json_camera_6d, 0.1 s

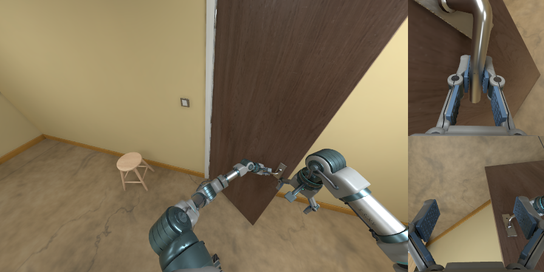R 334 240 520, 0 76 65, -57 -54 62, 96. L 453 256 967, 83 33 46, -26 94 -20, 14. Base. Head 56 41. Camera 1798, 0 -75 -66
{"right": {"position": [0.334, 0.240, 0.520], "rotation": [-0.825, 0.369, -0.428, -0.565, -0.539, 0.625], "gripper": 0.096}, "left": {"position": [0.453, 0.256, 0.967], "rotation": [0.498, -0.045, -0.866, -0.262, 0.944, -0.199], "gripper": 0.014}, "base": [0.000, 0.000, 0.000], "head": [0.971, 0.708]}

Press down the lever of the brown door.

{"right": {"position": [0.337, 0.241, 0.519], "rotation": [-0.825, 0.368, -0.430, -0.565, -0.541, 0.623], "gripper": 0.096}, "left": {"position": [0.471, 0.264, 0.965], "rotation": [0.490, -0.043, -0.871, -0.278, 0.939, -0.203], "gripper": 0.000}, "base": [-0.008, -0.001, 0.008], "head": [0.970, 0.708]}
